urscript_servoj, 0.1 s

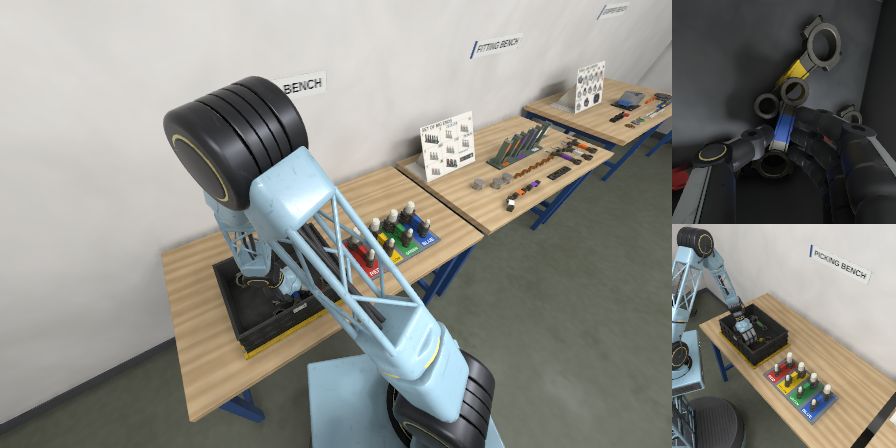R joints -49 39 -6 128 -42 22 152, 468 272 822, 18 -26 -95, 34 -89 31, 19, tips 0 -25 175, 30 22 178, 0 17 178, -30 17 177. Torso joints 518. Base. Camera 18 191 1669, 67 -10 -73, -15 -99 0
servoj([-0.8574, 0.6736, -0.1063, 2.2304, -0.7288, 0.3813, 2.6611])
rq_move(223)
set_thumb([0.000, -0.025, 0.175])
set_index([0.030, 0.022, 0.178])
set_middle([0.000, 0.017, 0.178])
set_ring([-0.030, 0.017, 0.177])
set_torso([0.518])
set_base([0.000, 0.000, 0.0000])

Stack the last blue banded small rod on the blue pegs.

servoj([-0.8561, 0.6565, -0.1075, 2.2390, -0.7260, 0.3775, 2.6591])
rq_move(249)
set_thumb([0.000, -0.001, 0.165])
set_index([0.030, 0.010, 0.173])
set_middle([0.000, 0.001, 0.172])
set_ring([-0.030, 0.004, 0.172])
set_base([0.000, 0.000, -0.0004])
